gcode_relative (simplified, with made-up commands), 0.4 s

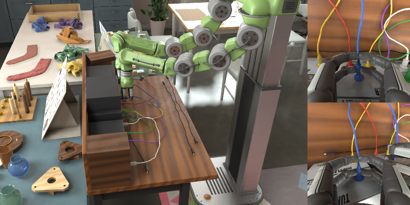R 607 -201 112, -1 30 -96, 0 96 30, 0, tips 18 -6 130, 18 6 130, -18 10 130, -18 -10 130. L 597 -70 86, 1 0 -100, -1 100 0, 0, tips 19 6 129, 18 -5 129, -18 -10 130, -18 10 130. Base. Camera 734 1473 1022, -15 -84 -53, -98 18 1

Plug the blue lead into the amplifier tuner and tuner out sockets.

T1 G91 G1 X-2.0 Y0.5 Z-3.1 A0.1 B0.3 C0.0 S0.0
T2 G91 G1 X-5.4 Y-1.3 Z-3.7 A0.0 B0.3 C0.1 S0.0
M100 (base) 1.0 -0.1 0.0
